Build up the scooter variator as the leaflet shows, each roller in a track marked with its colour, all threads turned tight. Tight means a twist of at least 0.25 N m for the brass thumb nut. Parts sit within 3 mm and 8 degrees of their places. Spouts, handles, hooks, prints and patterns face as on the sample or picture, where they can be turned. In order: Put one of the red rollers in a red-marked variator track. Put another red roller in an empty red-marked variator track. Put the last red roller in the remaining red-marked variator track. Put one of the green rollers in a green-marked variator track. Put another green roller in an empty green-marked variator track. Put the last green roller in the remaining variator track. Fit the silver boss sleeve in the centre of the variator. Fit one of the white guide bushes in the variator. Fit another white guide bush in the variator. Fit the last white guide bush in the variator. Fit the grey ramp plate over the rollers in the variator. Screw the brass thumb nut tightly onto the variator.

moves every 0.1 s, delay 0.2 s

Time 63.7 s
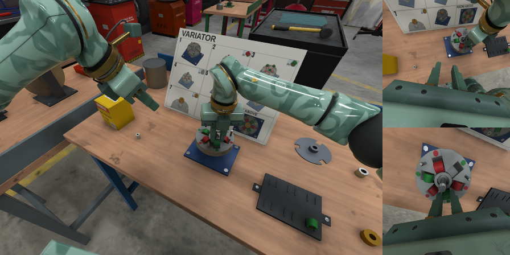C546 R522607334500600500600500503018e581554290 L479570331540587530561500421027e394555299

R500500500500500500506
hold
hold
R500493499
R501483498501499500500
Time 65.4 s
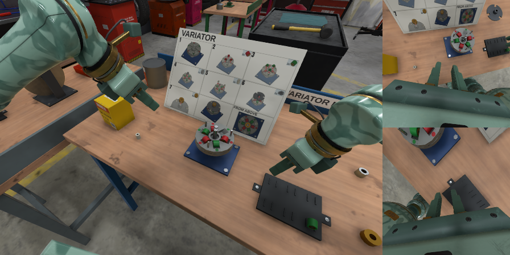C546 R563601300473595515578512561024e635557241 L478570331540587530561500421027e394555299

R544519459512482505500
R542525461512483504500
R532528471510487503500
R519529483506493501500
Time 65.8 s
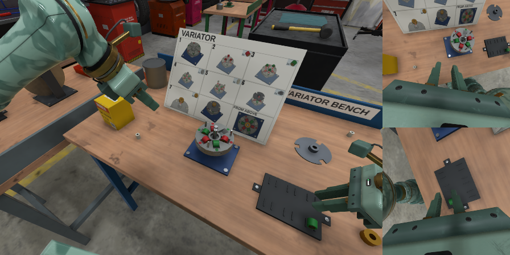C546 R582608283460589522557505582024e641546206 L478570331540587530561500421027e394555299

R508523493502497500500
hold
R500502499
hold
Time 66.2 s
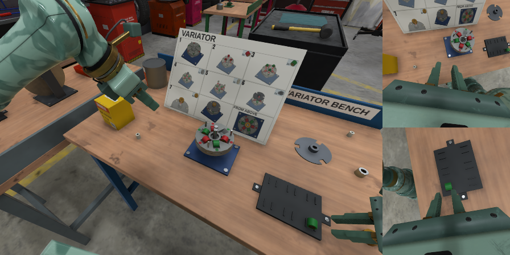C546 R589619276456587524548500588024e640543200 L478570331540587530561500421027e394555299

hold
R500500500
hold
hold
hold
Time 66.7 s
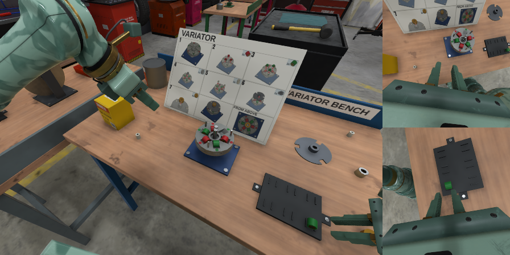C546 R589619276456587524548500588024e640543200 L479570331540587530561500421027e394555299

R496504505
R492509510500499500500
R490513511
R491514509500499500500
R492513506
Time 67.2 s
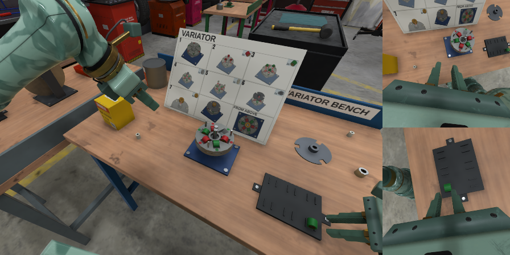C546 R587622278456587523547500588024e641548205 L479570331540587531561500421027e394555299

R494510503
hold
R500501500
hold
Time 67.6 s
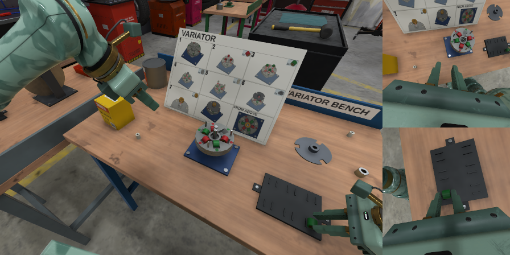C546 R584627280455587523546500589024e641551208 L479570331540587531561500421027e394555299

hold
R500500500500500500491
hold
hold
hold
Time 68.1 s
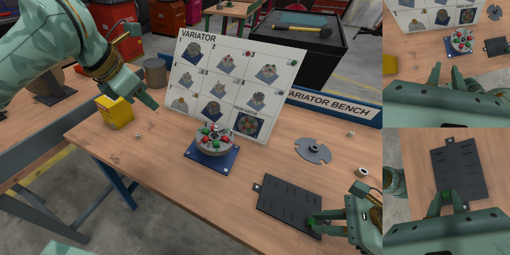C546 R584627281455587523546500589018e641551208 L479570331540587531561500421027e394555299

R499493500501499499496
R498481501501497498500
R494468506501494495500
R486457515502489492500
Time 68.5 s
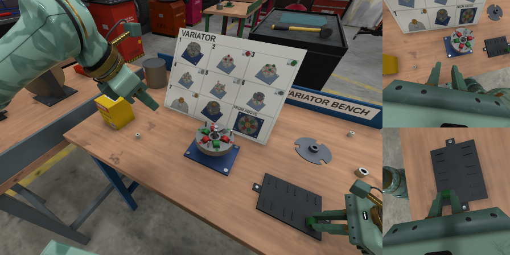C546 R584623281456587523545499589018e641550208 L478570331540587530561500421027e394555299

R477455526502484489500
R470461535502482488500e494516566
R464469542502480487500e487512581
R463475545502480487500e477502586
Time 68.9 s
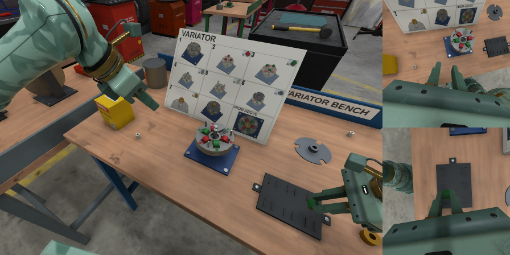C546 R575606291465592518526491596018e640554224 L478570331539587531561500421027e394555299

R461480547501479487500
R460484547500478487500
R459487548500478488500
R458490549499478489500
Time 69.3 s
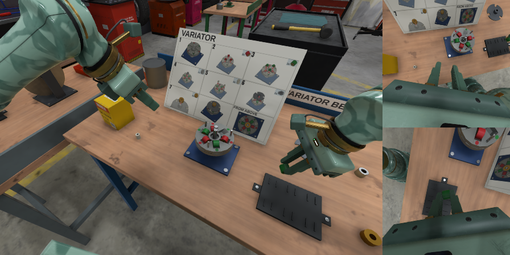C546 R559597310479597510494488599018e627552258 L478570331539587531561500421027e394555299

R459494549499479490500
R458497550498480490500
R460502548498482492500
R462507545499484494500
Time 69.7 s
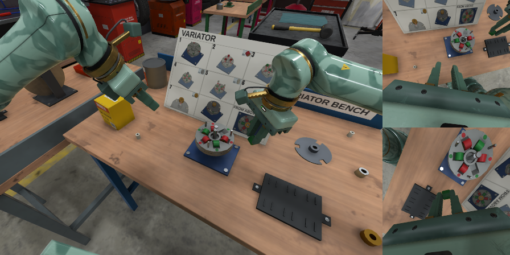C546 R541594330493600503462495593018e602543282 L479570331539587531561500421027e394555299

R470514536500489496500
R483520521500495498500
R493519509
hold
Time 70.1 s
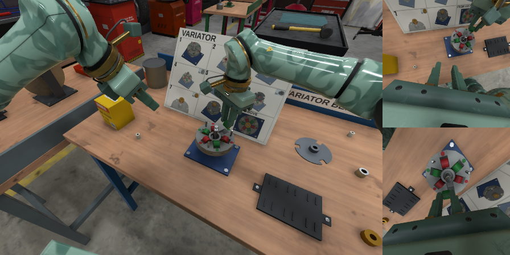C546 R529599344501600499448501585018e579541291 L479570331539587531561500421027e394555299

R500503500
hold
hold
hold
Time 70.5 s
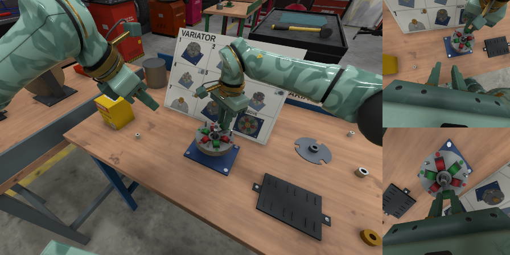C546 R528602345500600500448500585018e577543291 L479570331540587531561500421027e394555299

hold
R500507499
R500513500
R500514500
R500510500
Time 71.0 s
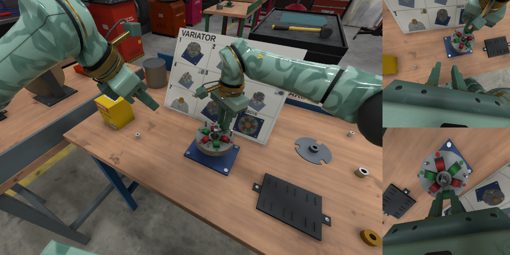C546 R528604345500600500448500585018e577545291 L479570331540587531561500421027e394555299

R500506499
hold
hold
hold
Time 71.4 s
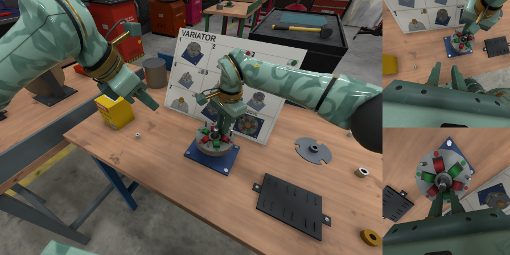C546 R528607345500600500447500585018e577547291 L478570331540587530561500421027e394555299

R500499500500500500510
R500499500501500500503
R500495499
R500487499
R503480498500501500500
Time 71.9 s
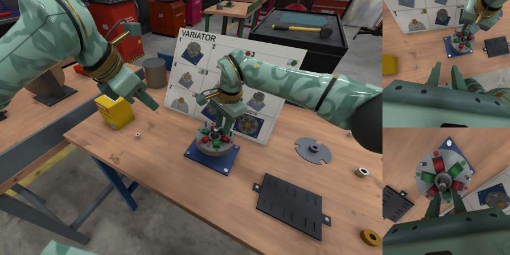C546 R528607345500600500448500585021e578546291 L479570331540587530561500421027e394555299

R508475497501505500500
R521478492502512499500
R539484486504521499500e543496487
R553492481506528499500e556504479
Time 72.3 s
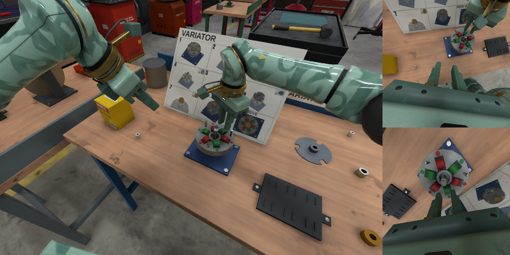C546 R530599345500600502452499588021e583541290 L479570331540587530561500421027e394555299

R560498480507533500500
R562501479508536501500
R562503479509538502500
R562505479510539502500
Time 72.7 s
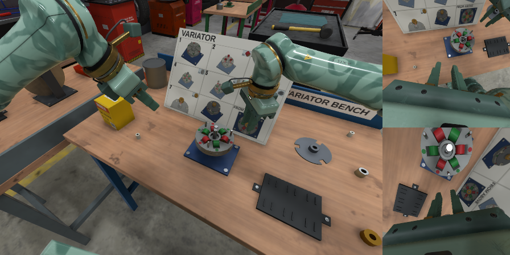C546 R552596338503599511491489599021e607543279 L478570331540587530561500421027e394555299

R561506481510539504500
R560508481510539505500
R559508482511538506500
R558509482512538507500e528517449
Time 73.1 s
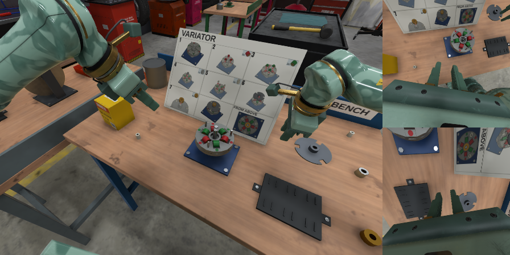C546 R578598330507597524546476586021e626548261 L479570331540587530561500421027e394555299

R559510483512538509500
R560511483513537510500
R560513483513536511500
R560515484514535512500
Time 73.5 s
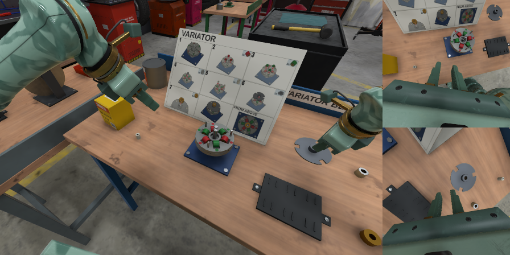C546 R603602324511593535586473544021e636554239 L479570331540587530561500421027e394555299

R561517485514533513500
R558520488513530512500
R556525491512528512500
R545527496509521510500
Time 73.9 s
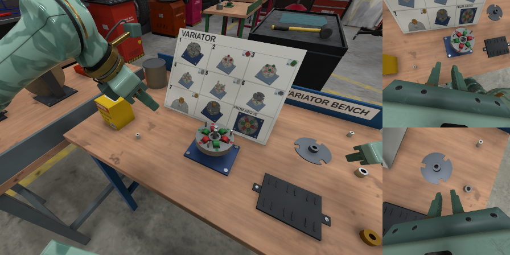C546 R628609318515587547599487494021e640555220 L479570331540587530561500421027e394555299

R530526500506512505500
R515519503
R505509502501501500500
hold
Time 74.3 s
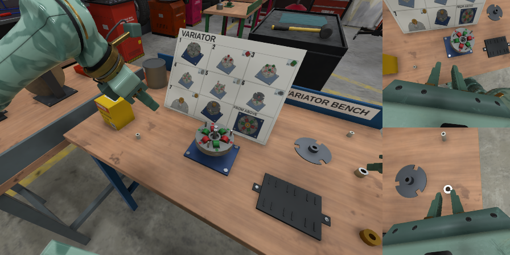C546 R645620316517584552595500468021e640556217 L478570331540587531561500421027e394555299

hold
hold
hold
hold
hold
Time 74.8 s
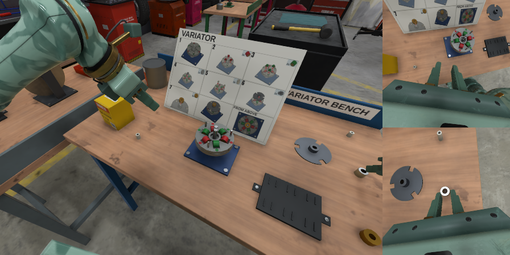C546 R645622317517584552595500468021e640556217 L479570331540587530561500421027e394555299

R499500501
hold
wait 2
R500508506500500500516
R500516511
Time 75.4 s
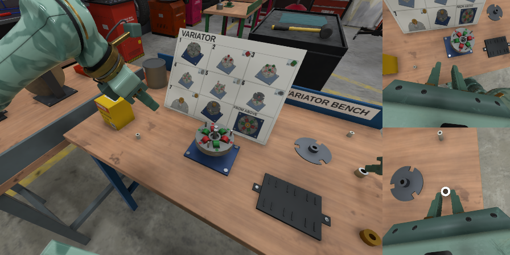C546 R645622317517584552595500468021e640557218 L479570331540587530561500421027e394555299

R501518512499500500500
R502514509
R502507505
hold
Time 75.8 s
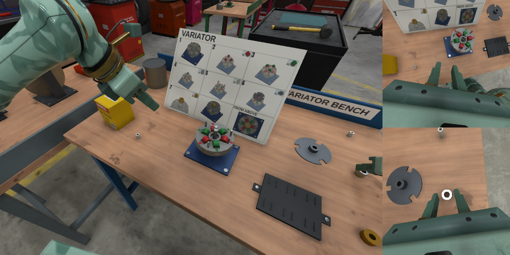C546 R645628321517584551595500468037e639561223 L479570331540587530561500421027e394555299

hold
hold
hold
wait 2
R500500499
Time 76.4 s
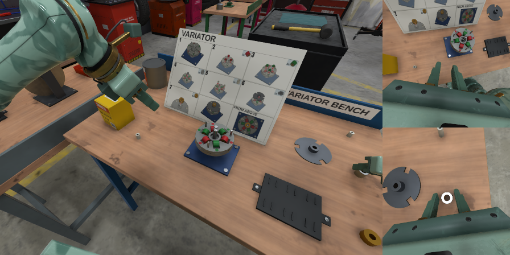C546 R646629322517584551595500468037e639562223 L479570331540587530561500421027e394555299

hold
hold
R500499499
hold
R500499500500500500484
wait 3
R499493499500499500500
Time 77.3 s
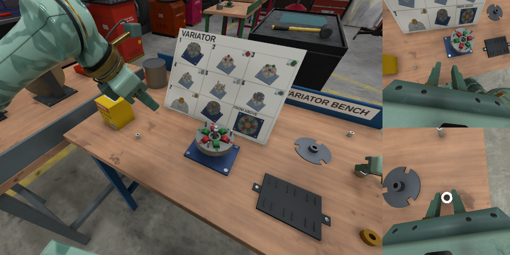C546 R646629322517584551595500468026e639562223 L479570331540587530561500421027e394555299

R497480499499497500495
R490465501498492500500
R477454503496487500500
R462451506495483500500
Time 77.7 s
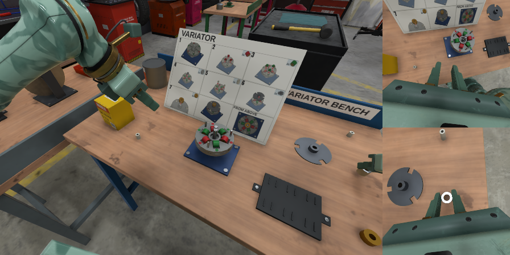C546 R644621322515585551596499473026e639559222 L478570331540587530561500421027e394555299

R450455508494481500500
R441461510494478500500
R437468510495477500500e497493526
R433473511496476501500
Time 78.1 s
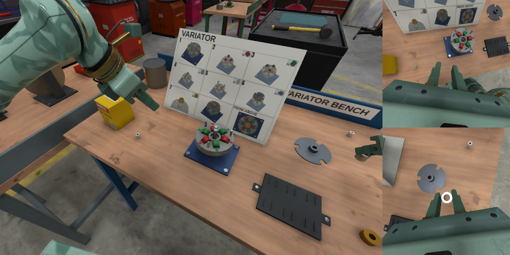C546 R626603325502588547600498499026e639555227 L479570331540587531561500421027e394555299

R431477511497476502500
R431481511498475502500
R430483511499475502500
R430485511500476503500
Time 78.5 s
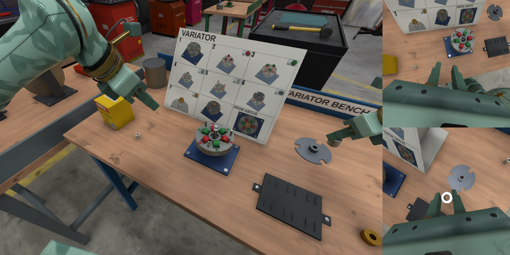C546 R597593329486590540594500533026e636553241 L478569331539587531561500421027e394554299

R429488512501476503500
R430490512503477503500
R431492512504477504500
R430494511504478504500
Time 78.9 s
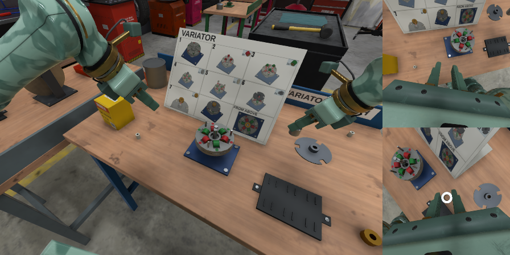C546 R568587333470589534577502563026e627554258 L478570331539587531561500421027e394555299

R431497511504480504500
R432500512505482504500
R436504512505485504500
R450511509503490503500
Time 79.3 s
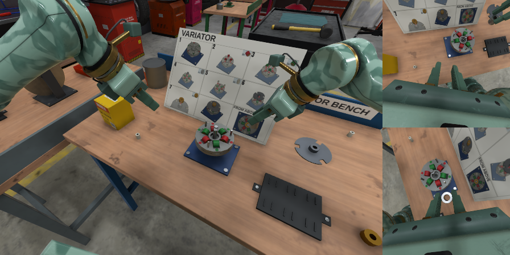C546 R539586338457586527555501584026e614555273 L479570331539587531561500421027e394554299

R471517505
R488517502501500501500
hold
R500502500
